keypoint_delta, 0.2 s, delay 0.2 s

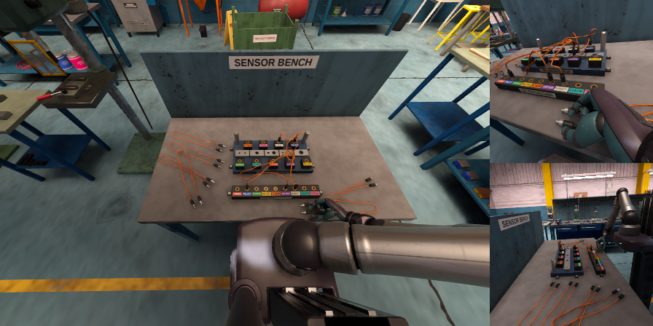R 300 729 211, -70 71 -3, -4 0 100, 10, tips 15 29 124, 15 65 125, 7 43 74, -10 40 66, -21 39 59. Base. Head 0 57. Camera 763, 0 84 54, 100 0 0

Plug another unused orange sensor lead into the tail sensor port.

R493522500500500495499500504t500500500i500501500m500500500r500500499l501500500 B500500500
